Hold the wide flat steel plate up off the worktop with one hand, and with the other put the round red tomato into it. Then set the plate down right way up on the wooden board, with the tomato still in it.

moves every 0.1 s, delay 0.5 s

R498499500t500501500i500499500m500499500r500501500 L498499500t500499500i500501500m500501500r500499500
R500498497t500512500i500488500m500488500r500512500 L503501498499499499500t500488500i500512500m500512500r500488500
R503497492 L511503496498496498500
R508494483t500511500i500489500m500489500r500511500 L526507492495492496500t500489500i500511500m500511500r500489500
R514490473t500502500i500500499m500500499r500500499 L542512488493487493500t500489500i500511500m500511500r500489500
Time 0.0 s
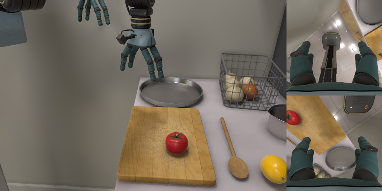C526 R499567432500600500425500566112t519434631i519566631m481566631r481434631e470462382 L450540501500600500575500434111t519566631i519434631m481434631r481566631e379469526

R519486463t500509501i500486502m500486502r500514502 L554516487491484490500t500489500i500511500m500511500r500489500
R524483455t500504500i500496500m500496500r500504500 L558519487491482487500t500489500i500511500m500511500r500489500
R526482450 L556521490491482485500t500489500i500511500m500511500r500489500
R527481448t500503500i500495500m500495500r500505500 L551521493492482483500t500489500i500511500m500511500r500489500
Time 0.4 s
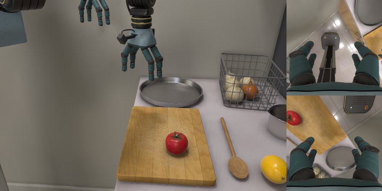C526 R500567431500600500425500566095t519445631i519556632m481556632r481444632e469462381 L452541500501600499577498436095t519555631i519444631m481444631r481556631e380469526

R527481447t500517499i500475498m500475498r500525498 L544520496493483481500t500489500i500511500m500511500r500489500
R528480447t500506500i500492500m500492500r500508500 L537519499494484479500t500488500i500511500m500511500r500489500
R527481450t500495499i500506499m500506499r500494499 L530518502494485478500t500488500i500512500m500512500r500488500
R524483454i500515499m500515499r500485499 L523518504494486478500t500489500i500512500m500512500r500488500
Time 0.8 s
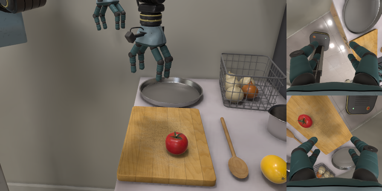C526 R508562417500600501425499566081t519451632i519549632m481549632r481452632e463463373 L472547496514598489587482454069t519542631i519457631m481457631r481544631e391480520

R519486463 L516515505495488481500t500494500i500511500m500511500r500489500
R513490473 L509511505497491485500t500496499i500506499m500506499r500494499
R508493483 L503506504498495490500t500496499i500505499m500505499r500495499
Lt500490497i500513496m500513496r500487496
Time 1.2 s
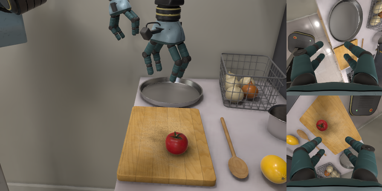C526 R517557402500600501425499566058t519461632i519535632m481535632r481465632e459464368 L486553495534593487588464470046t519529632i519467632m481467632r481533632e393484519

Lt500500501i500501500m500501500r500499500
Lt500502501
hold
Lt500502500
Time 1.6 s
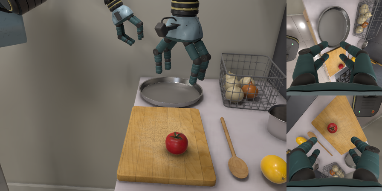C526 R524552389499600501425499566082t519451631i519549631m481549631r481451631e458466365 L492558497555583489581444484025t519520631i519479631m481479631r481522631e392484521

hold
hold
R497498500 L497499499
L496498499
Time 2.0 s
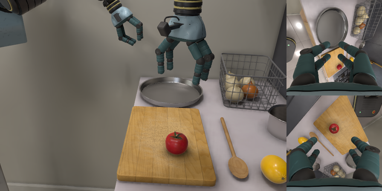C526 R525552389500600500425500566082t519451631i519549631m481549631r481451631e458466366 L492558497556582489581443485022t519519631i519481631m481481631r481519631e392484521

hold
hold
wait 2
R498501500 L499501500
R498505500e501507499 L498505500e501507499
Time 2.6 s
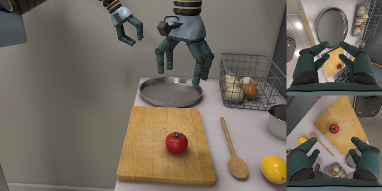C526 R525552389500600500425500566082t519451631i519549631m481549631r481451631e458465366 L492558497556582489581443485024t519520631i519480631m481480631r481520631e392483521

R498512500e501515499 L498512500e501514499
R498519500e501523500 L498520500e501522499
R498526500e502527500 L498527500e502528499
R499531500e503529500 L499532500e502531499
R499530500e503529500 L498530500e502530499
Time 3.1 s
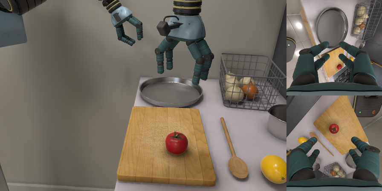C526 R524552389500600500425500566082t519451631i519549631m481549631r481451631e458466365 L492558497556582489581443485024t519520631i519480631m481480631r481520631e392483521

R498530500e503529500 L498530500e502530499
R498526500e501528500 L498526500e501528500
R498526500e501527500 L498525500e501528500
R498525500e501527500 L498525500e501528499
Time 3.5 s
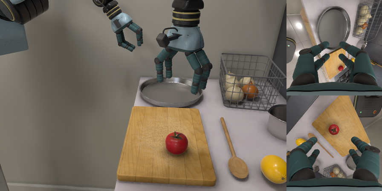C526 R524559389500600500425500566082t519451631i519549631m481549631r481451631e458471365 L492565497556582489581443485024t519520631i519480631m481480631r481520631e392489521

R498526500e501528500 L498526500e501528499
R498526500e501528500 L498526500e501529499
R499526500e501528500 L499526500e501529500
R499525500e501527500 L499525500e501528500
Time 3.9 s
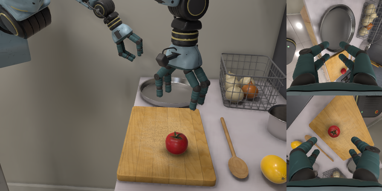C526 R524569389500600500425500566082t519451631i519549631m481549631r481451631e458481365 L492575497556582489581443485024t519520631i519480631m481480631r481520631e392498521

R499524500e501527500 L498525500e501527499
R498524500e501527500 L498525500e501527499
R498524500e501527500 L498524500e501527500
R498521500e500526500 L498521500e500526500
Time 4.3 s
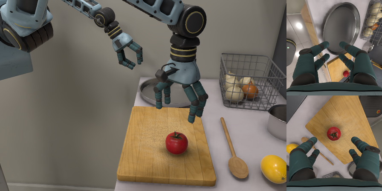C526 R524578389500600500425500566082t519451631i519549631m481549631r481451631e458490365 L492584497556582489581443485024t519520631i519480631m481480631r481520631e392507521

R499515500e499521500 L498515500e499521500
Le500513500
hold
hold
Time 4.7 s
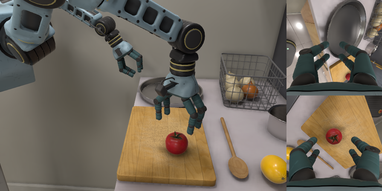C526 R524588389500600500425500566082t519451631i519549631m481549631r481451631e458501365 L492594497556582489581443485024t519520631i519480631m481480631r481520631e392518521

R498500499
hold
hold
R498504500 L501504499
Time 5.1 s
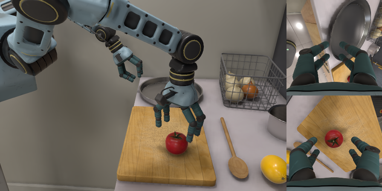C526 R525591389500600500425500566082t519451631i519549631m481549631r481451631e458505365 L492598497556582489581443485024t519520631i519480631m481480631r481520631e392523521

R498509500 L503510498e506513499
R498515500 L506517498e508521500
R499519500 L508520498e509527501
R499521500 L509523498e509530500
R498521500 L508523498e509531499
R498518500 L507520498e506528499
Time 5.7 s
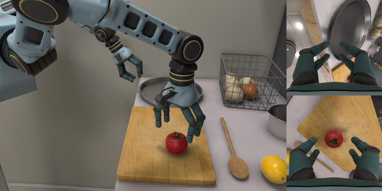C526 R524592389500600500425500566082t519451631i519549631m481549631r481451631e458506365 L492598497556582489581443485024t519520631i519480631m481480631r481520631e392523521

R498515500 L505516498e505523498
R498510500 L503510500
hold
L499502500
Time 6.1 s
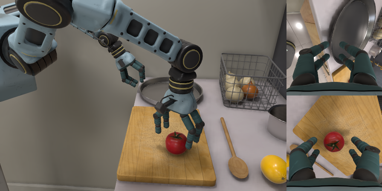C526 R524598389500600500425500566082t519451631i519549631m481549631r481451631e460507365 L495604496556582489581443485024t519520631i519480631m481480631r481520631e395531521

hold
hold
Li500498501
Lm500498501
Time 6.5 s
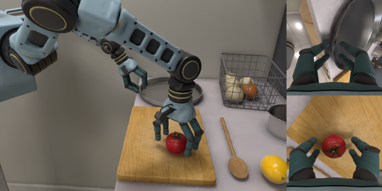C526 R524603389500600500425500566082t519451631i519549631m481549631r481451631e462509365 L497610496556582489581443485023t519520631i519480631m481480631r481520631e396538521

Li500497501
R500500500 Lm500497501
hold
Li500496501
Li500496502m500496502
R499499500
Li500496502
Rt500506500i500495500m500495500r500505500 Li500495501
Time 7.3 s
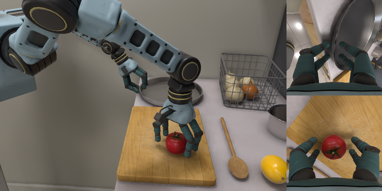C526 R524604389500600500425500566082t519451631i519549631m481549631r481451631e462509365 L497611496556582489581443485022t519520631i519481630m481481631r481520631e397539521

R499500500 Li500495501m500496501
R499501500i500495500m500495500r500505500
Rt500505500i500495500m500495500r500505500 Lm500495501
R499501500t500505500i500495500m500495500r500505500 Li500495501
Rt500505500i500495500m500495500r500505500
Rt500505500i500495500m500495500r500505500 Li500494501m500495501
Rt500505500i500495500m500495500r500505500
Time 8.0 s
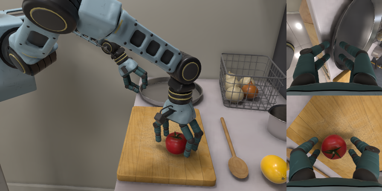C526 R524604388500600500425500566076t519455631i519547631m481547631r481453631e463510365 L497610496556582489581443485022t519520631i519481631m481481631r481520631e397539521

Rt500505500i500495500m500495500r500505500
Rt500505500i500495500m500495500r500505500 Lm500495501
Rt500505500i500495500m500495500r500505500 Lt500495500i500501501m500502501r500495500
Rt500505500i500495500m500495500r500505500 Li500503500m500504500
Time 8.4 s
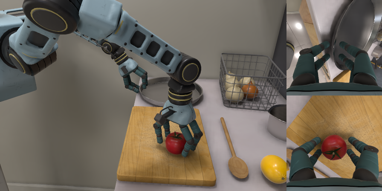C526 R524604388500600500425500566063t519462631i519540631m481540631r481460631e463510365 L497610496556582489581443485023t519520631i519481631m481481631r481520631e397539521

Rt500505500i500495500m500495500r500505500 Lt500495500i500504500m500504500
Rt500499500i500495500m500500501r500501500 Lt500495500i500504500m500505500r500495500
Rt500501500i500498500m500498500r500502500 Lt500495500i500504500m500504500r500495500
Rt500504499i500494499m500492499r500507499 Lt500495500i500504500m500504500r500495500
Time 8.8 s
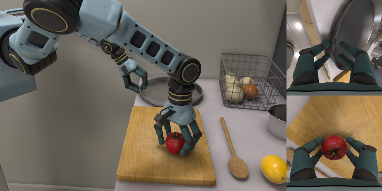C526 R524604388500600500425500566051t519467631i519535631m481535631r481465631e463510365 L497610496556582489581443485022t519519631i519481631m481481631r481520631e397539521

Rt500508498i500491498m500488497r500511498 Lt500495500i500504500m500505500r500495500
Ri500490498m500489498 Lt500495500i500504500r500500499
Rt500506499 Lt500501500i500504501m500504501r500501500
Lt500501500i500504501m500505500
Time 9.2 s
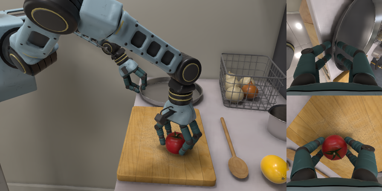C526 R525604389500600500425500566047t519469631i519532631m481535632r481467631e463510365 L497611496556582489581443485010t519512631i519486631m481486631r481514631e397539521

Li500499500m500505500
Lt500492497i500508496m500508496r500491497
Lt500481491i500523486m500522486r500475487
Lt500473484i500535475m500533474r500464475
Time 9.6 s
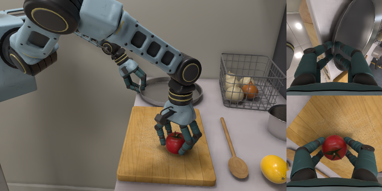C526 R525605388500600500425500566044t519471630i519531631m481533631r481468631e463510365 L497611496556582489581443485003t519509632i519490631m481491631r481512631e397539521

R498498500 L498499500500500499500t500473482i500536471m500535470r500463472
R498493500 L498498501499499495500i500535473m500534472r500464473
R498487500 L498495501498499490500e495495508
R498477500 L497490501497499485500m500533473e491491513
R498467500 L496484500496500483500e489491516
R498455500 L496474499497501486500e488489515
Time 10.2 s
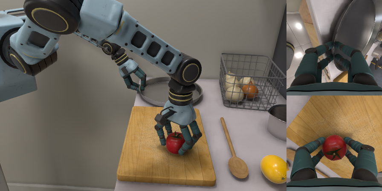C526 R525605388500600500425500566043t519471630i519530631m481532631r481469631e463510365 L497611496556582489581443485000t518507630i519493630m481496630r481509630e397539521

R498448500 L496466499497501489500e487487514
R498448500e486492499 L497460500m500532474r500463471e489484509
R498453500e489499494 L497459500
R498511502e506504501 L498499500500500500500
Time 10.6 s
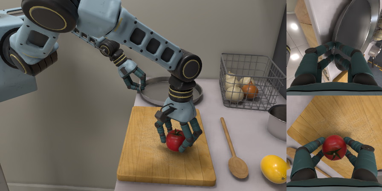C526 R525600388500600500425500566043t519471630i519530631m481532631r481469631e460508365 L498610496564576489574435486000t518507630i519493629m481496629r481510630e394536524

L498497500500500499500
L499497498499500498500
L500497499499500497500
R497499499
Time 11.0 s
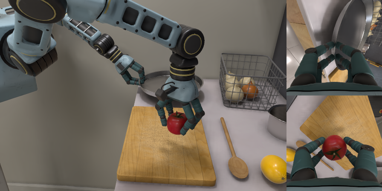C526 R525584388500600500425500566043t519471630i519530631m481532631r481469631e455504365 L497604495570570487569428487000t518508631i519493629m481497629r481510631e392534527

R496496500 L497496499i500534474m500531475r500462470
R497493502 L499494494
R497488505 L501490485500501497500
R497480509 L503483472500502497500
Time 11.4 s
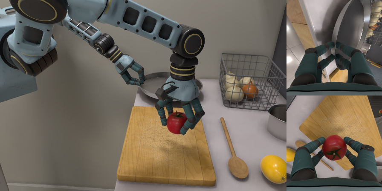C526 R525589389499600500425500566043t519471630i519530631m481532631r481469631e457505366 L497604495569571487570429487000t518508631i519493629m481497629r481510631e392534527

R495472514e496500497 L502477459500504497500
R492466520e496506491 L499474447500506497500
R491467527e500509490 L496474438499509496500
R489476535e505506497 L491477433500513496500t501472481i500534475m500531476
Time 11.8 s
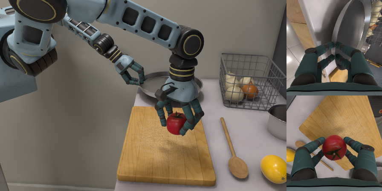C526 R524588389500600500425500566043t519471630i519530631m481532631r481469631e456504366 L497603494570570487569429487000t518508631i519493629m481497629r481510631e392533526

R488485542 L486482432500518496500
R487493547 L483488435500521496500
R486499548 L482493439500523497500
R486506547 L485496446500522497500
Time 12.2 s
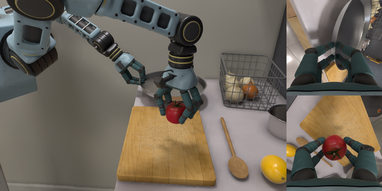C526 R523581393500600500425500566043t519471630i519530631m481532631r481469631e454504365 L498598483570570485568429484000t518508631i519493629m481497629r481510631e394531522

R488514540 L490497455500519497500
R492524527 L495497468499514497500
R495530515 L497497479498509497500m499531477r499462469
R497529506 L498498490498505497500
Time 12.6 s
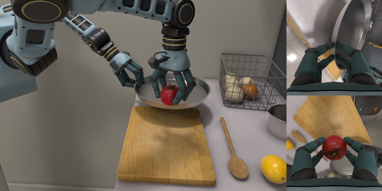C526 R520575406500600499425500566043t519471630i519530631m481532631r481469631e456505365 L495592460567569473563428472000t518508631i519493629m481497629r481510631e397529515

R497523502 L498498496
R497516501
R497511500
hold
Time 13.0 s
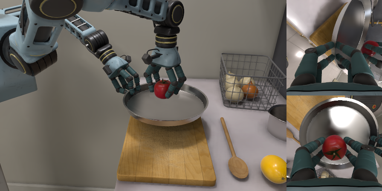C526 R516580420500600499425500566043t519471630i519530631m481532631r481469631e462505370 L492591443559569459554428457000t518508631i519493629m481497629r481510631e400535511

hold
Li499534476m499530478r499461468
L498497500498500498500
hold
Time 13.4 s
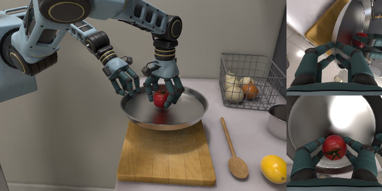C526 R516588421500600500425500566043t519471630i519530631m481532631r481469631e464506370 L492591441559568457552427455000t518508631i519493629m481497629r481510631e400535511

hold
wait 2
R497499500 L499497501
hold
hold
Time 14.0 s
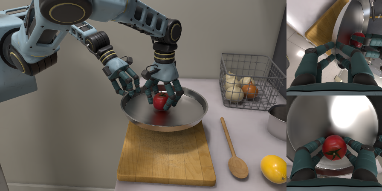C526 R516589421500600500425500566043t519471630i519530631m481532631r481469631e465506370 L491591441558569457552427455000t518508631i519493629m481496629r481510631e401535511

L499498500
hold
Lt501472480i499534476m499530479r499461467
Rt500504500i500493499m500492499r500507499
Rt500502500i500497500m500497500r500503500
R498497500t500499500i500501500m500501500r500499500
R498493500t500497500i500503500m500503500r500497500
R498487500t500495500i500505500m500505500r500495500
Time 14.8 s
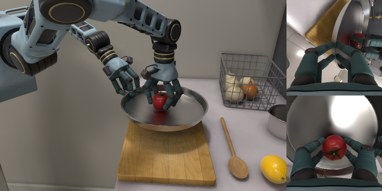C526 R516589421500600500425500566043t519471630i519530631m481532631r481469631e464506370 L492591441558569457552427455000t518507631i519493629m481496629r481510631e401536511

R498476500t500484500i500515500m500514500r500485500 L498497501498500498500
R499465499t500479500i500520500m500519500r500481500 Li499534476m499529479
R507458492m500515500
R517456483 Li499534477m499529480r499461467
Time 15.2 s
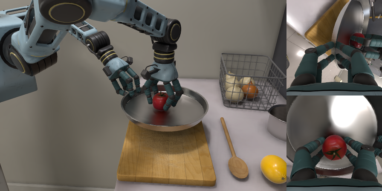C526 R516589421500600500425500566046t519470631i519532631m481534631r481467631e464506370 L492591441558569457552427455000t518508631i519493629m481496629r481510631e401536511

R525463475t500497500r500496500
R528473472
R525484475 Li499534476m499529480r499461466
R518490481
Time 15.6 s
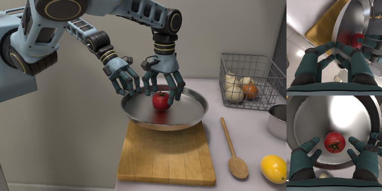C526 R516581421500600500425500566077t519453631i519546631m481547631r481454631e462505370 L492591441558569456552427456000t518508631i519493629m481496629r481510631e401536511

R510494489
Li499534476m499529480r499461466
Li499534477m499529481r499461466
R498499499 Li499533477m499529481r499461466
